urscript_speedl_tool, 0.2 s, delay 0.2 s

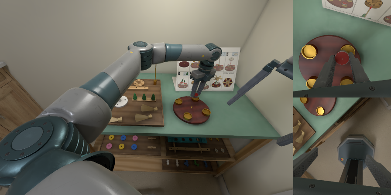R 290 259 192, -25 96 8, 60 22 -77, 128. L 303 488 553, 0 100 -1, 92 1 38, 36. Base. Head 40 43. Camera 568, 0 68 73, 100 0 0

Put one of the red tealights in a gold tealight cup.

speedl(in_tool([0.000, 0.000, 0.000, 0.00, 0.00, 0.00]), a=5) # right
rq_move(0) # right
speedl(in_tool([0.001, 0.002, 0.002, 0.00, 0.00, 0.00]), a=5) # left
rq_move(255) # left
set_base([0.000, 0.000, 0.00])
set_head([0.00, 0.00])
